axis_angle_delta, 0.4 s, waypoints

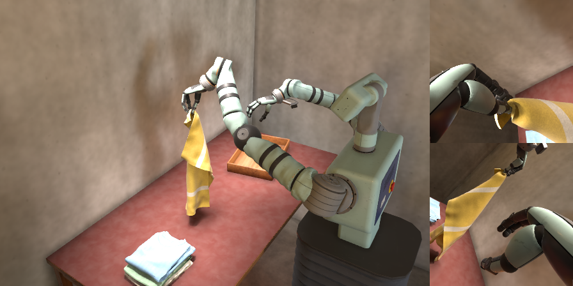R 511 -192 421, 30 39 -87, 53 68 50, 50, tips 13 8 104, 18 71 105, 4 71 105. L 634 99 537, 5 22 -97, -90 -41 -14, 0, tips 9 -30 106, 18 -40 105, 3 -42 106. Base. Camera -215 1124 1151, 51 -70 -50, -82 -57 -2

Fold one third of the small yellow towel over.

right position: 0.0 0.0 0.0; gripper: 5.0; thumb: 0.0 0.0 0.0; index: 0.0 0.1 0.0; middle: 0.0 0.0 0.0
left position: 0.0 0.0 0.0; thumb: 0.7 -2.6 -1.0; index: -0.2 1.3 -0.6; middle: 0.2 0.7 -0.4
